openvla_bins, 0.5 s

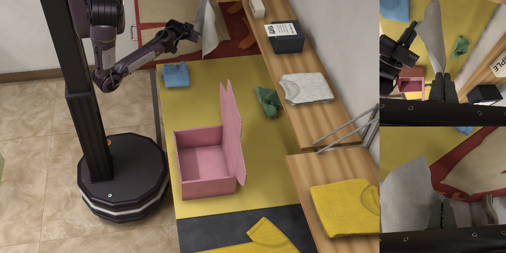R 23 -413 1919, 40 -5 91, -85 -39 36, 2. L 72 -564 1779, 31 88 36, 94 -34 2, 3. Base. Camera 1397, -1 -66 -75

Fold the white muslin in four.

125 161 98 113 121 108 0 121 144 144 137 132 125 13 128 128 128
